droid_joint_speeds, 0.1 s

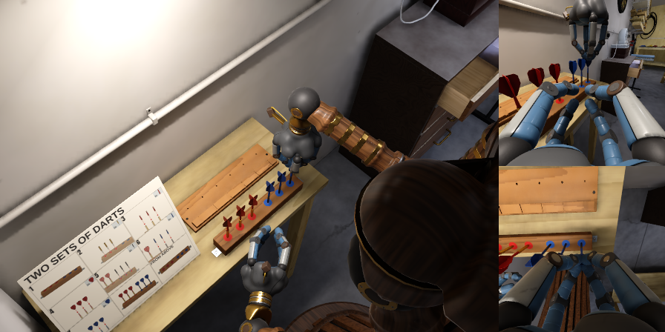R joints -1 1 -13 106 -1 -107 151, 521 -133 158, 0 -2 -100, -73 -68 1, 4, tips 0 -12 178, 12 0 178, 0 12 179, -12 0 178. L joints 12 -23 2 78 103 -72 8, 415 63 109, 58 -82 -1, -57 -41 71, 24, tips 0 22 179, 22 1 179, 0 -22 179, -22 0 179. Torso joints 712. Base. Camera 46 575 1431, 37 -40 -84, -70 -71 3

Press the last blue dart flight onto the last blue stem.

[0.00, 0.00, 0.01, -0.06, 0.00, 0.05, -0.01, 1.00, 0.000, 0.000, 0.000, 0.000, 0.000, 0.000, 0.000, 0.000, 0.000, 0.000, 0.000, 0.000, 0.00, 0.00, 0.00, 0.00, 0.00, 0.00, 0.00, 0.88, 0.000, 0.000, 0.000, 0.000, 0.000, 0.000, 0.000, 0.000, 0.000, 0.000, 0.000, 0.000, 0.000, 0.000, 0.000, 0.00]
